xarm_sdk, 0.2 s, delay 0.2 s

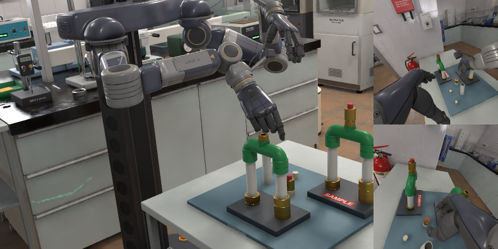R 587 -105 179, 22 27 -94, 79 -61 1, 26, tips 15 19 125, 15 75 125, 6 43 74, -10 40 66, -21 39 60. L 473 99 326, -1 -43 -90, -97 21 -9, 96, tips 15 12 123, 21 -106 124, 4 -106 125, -13 -107 122, -28 -104 102. Base. Camera 1197 -1114 629, -64 70 -33, 76 65 -10
right.set_servo_cartesian([586.9, -105.2, 178.6, 179.5, -20.5, 52.3])
right.set_gripper_position(227)
right.move_thumb(15.3, 18.7, 124.7)
right.move_index(15.3, 75.3, 125.1)
right.move_middle(6.3, 43.3, 74.1)
right.move_ring(-9.8, 40.2, 66.2)
right.move_little(-21.4, 38.6, 59.8)
left.set_servo_cartesian([473.2, 98.7, 325.7, -174.6, -24.8, -104.5])
left.set_gripper_position(850)
left.move_thumb(15.1, 12.0, 123.1)
left.move_index(21.1, -105.6, 124.2)
left.move_middle(4.0, -106.2, 125.3)
left.move_ring(-12.5, -106.9, 121.5)
left.move_little(-28.1, -104.4, 102.2)
base.move(0.0, 0.0, 0.0)

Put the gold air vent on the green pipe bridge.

right.set_servo_cartesian([618.3, -117.7, 108.5, 179.9, -20.1, 53.7])
right.set_gripper_position(225)
right.move_thumb(15.5, 18.7, 124.7)
right.move_index(15.4, 75.2, 126.0)
right.move_middle(6.0, 43.4, 73.8)
right.move_ring(-9.9, 40.3, 66.3)
right.move_little(-21.2, 38.6, 59.9)
left.set_servo_cartesian([473.2, 98.4, 325.5, -174.5, -24.8, -104.5])
base.move(-0.1, 0.1, 0.0)
